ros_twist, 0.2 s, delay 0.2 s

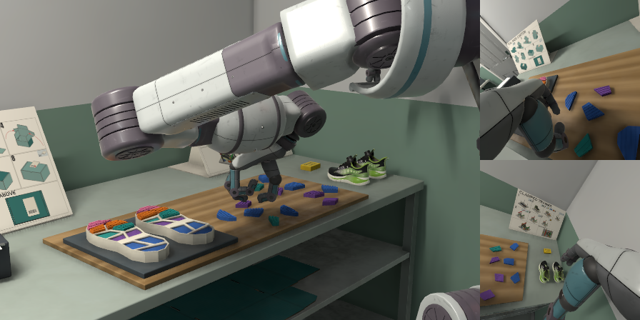R 651 -184 333, 0 0 -100, 100 0 0, 119, tips 21 -14 152, 30 130 154, 6 130 155. L 518 235 67, 0 -1 -100, -43 -90 1, 10, tips 24 -36 132, 26 -79 135, 8 -55 92. Base. Camera -872 719 539, 92 -30 -24, -31 -95 0

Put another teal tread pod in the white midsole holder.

right_twist: {linear: {x: 0.000, y: 0.000, z: 0.000}, angular: {x: 0.00, y: 0.00, z: 0.00}}
right_gripper: {position: 0.119}
right_thumb: {thumb_x: 0.000, thumb_y: 0.000, thumb_z: 0.000}
right_index: {index_x: 0.000, index_y: 0.000, index_z: 0.000}
right_middle: {middle_x: 0.000, middle_y: 0.000, middle_z: 0.000}
left_twist: {linear: {x: -0.018, y: -0.095, z: -0.057}, angular: {x: -0.01, y: 0.02, z: 0.31}}
left_gripper: {position: 0.011}
left_thumb: {thumb_x: 0.000, thumb_y: 0.000, thumb_z: 0.000}
left_index: {index_x: 0.000, index_y: 0.000, index_z: 0.000}
left_middle: {middle_x: 0.000, middle_y: 0.000, middle_z: 0.000}
cmd_vel: {linear: {x: 0.000, y: 0.000}, angular: {z: 0.00}}
